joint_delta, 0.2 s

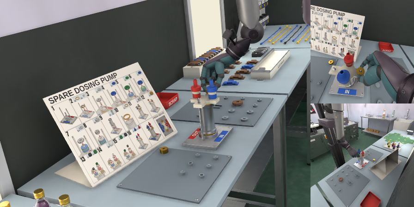R joints 16 73 -7 110 -41 -52 47, 489 -48 966, 11 46 -88, 97 -23 0, 13, tips 13 26 124, 16 63 125, 6 44 63, -10 42 56, -22 41 51. Torso joints 970. Base. Camera -13 1120 1369, 50 -80 -32, -86 -49 -13

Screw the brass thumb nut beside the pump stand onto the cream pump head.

R426505559569909465467487t504514497i502490497m500500500r500500500l500500500 B500500500
